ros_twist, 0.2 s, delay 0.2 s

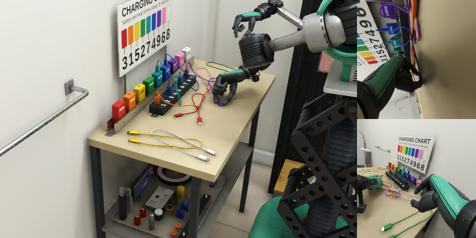R 460 -298 162, 6 62 -78, 79 45 42, 8, tips 15 30 124, 16 64 125, 6 43 74, -10 40 66, -21 40 59. L 422 33 13, -2 78 -62, -100 -2 0, 7, tips 15 -31 125, 15 -63 126, 6 -44 74, -10 -40 65, -22 -39 60. Base. Camera 23 1408 744, 33 -80 -50, -92 -40 4

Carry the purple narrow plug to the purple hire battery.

right_twist: {linear: {x: 0.000, y: 0.000, z: 0.000}, angular: {x: 0.00, y: 0.00, z: 0.00}}
right_gripper: {position: 0.008}
right_thumb: {thumb_x: 0.000, thumb_y: 0.000, thumb_z: 0.000}
right_index: {index_x: 0.000, index_y: 0.000, index_z: 0.000}
right_middle: {middle_x: 0.000, middle_y: 0.000, middle_z: 0.000}
right_ring: {ring_x: 0.000, ring_y: 0.000, ring_z: 0.000}
right_little: {little_x: 0.000, little_y: 0.000, little_z: 0.000}
left_twist: {linear: {x: -0.001, y: 0.001, z: -0.017}, angular: {x: 0.00, y: 0.00, z: 0.00}}
left_gripper: {position: 0.007}
left_thumb: {thumb_x: 0.000, thumb_y: 0.000, thumb_z: 0.000}
left_index: {index_x: 0.000, index_y: 0.000, index_z: 0.000}
left_middle: {middle_x: 0.000, middle_y: 0.000, middle_z: 0.000}
left_ring: {ring_x: 0.000, ring_y: 0.000, ring_z: 0.000}
left_little: {little_x: 0.000, little_y: 0.000, little_z: 0.000}
cmd_vel: {linear: {x: 0.000, y: 0.000}, angular: {z: 0.00}}
